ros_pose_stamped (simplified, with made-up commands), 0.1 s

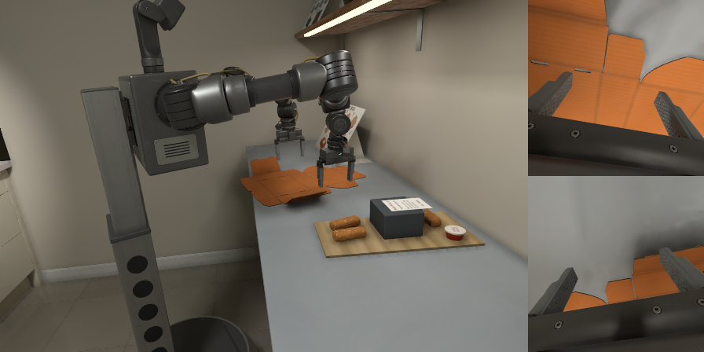R 571 -214 88, 0 8 -100, -99 12 0, 109. L 629 181 89, -2 -8 -100, 98 -17 -1, 109. Base. Camera -137 -1092 490, 42 85 -31, 88 -46 -8
right_pose: {position: {x: 0.5707, y: -0.2144, z: 0.0881}, orientation: {x: -0.664, y: 0.747, z: 0.028, w: 0.028}}
right_gripper: {position: 0.1093}
left_pose: {position: {x: 0.6288, y: 0.1814, z: 0.0886}, orientation: {x: 0.765, y: 0.643, z: -0.033, w: 0.022}}
left_gripper: {position: 0.1088}
base: {forward: 0.0000, left: 0.0000, turn_left: 0.000}

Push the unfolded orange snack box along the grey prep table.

right_pose: {position: {x: 0.6091, y: -0.2173, z: 0.0629}, orientation: {x: -0.690, y: 0.723, z: -0.006, w: -0.005}}
left_pose: {position: {x: 0.6662, y: 0.1737, z: 0.0622}, orientation: {x: 0.788, y: 0.616, z: 0.007, w: -0.008}}
base: {forward: -0.0001, left: 0.0000, turn_left: 0.000}
